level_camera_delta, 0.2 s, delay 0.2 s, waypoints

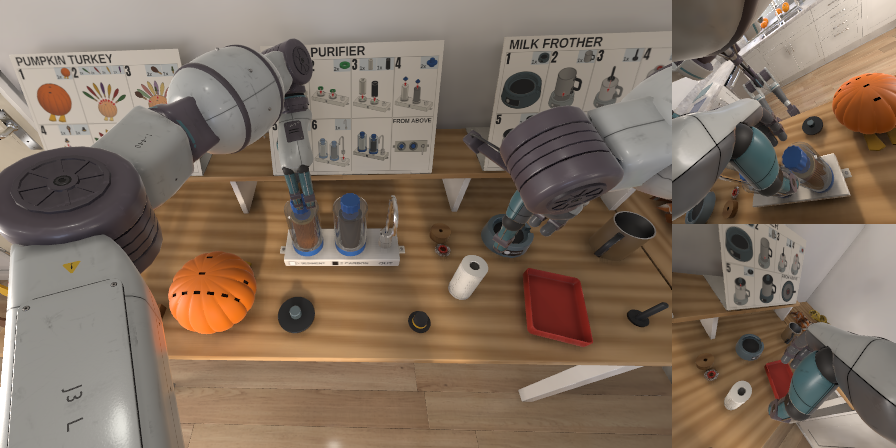R 307 433 311, 0 100 0, 89 0 47, 72, tips 21 12 153, 30 104 155, 6 105 155. L -104 493 493, 1 100 1, -22 -1 97, 65, tips 21 -16 153, 30 -101 155, 6 -101 154. Camera 741, -3 79 62, 100 4 0

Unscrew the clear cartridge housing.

R500500500500500500501t500500500i500500500m500500500 L500509494500500500501t500500500i500500500m500499500
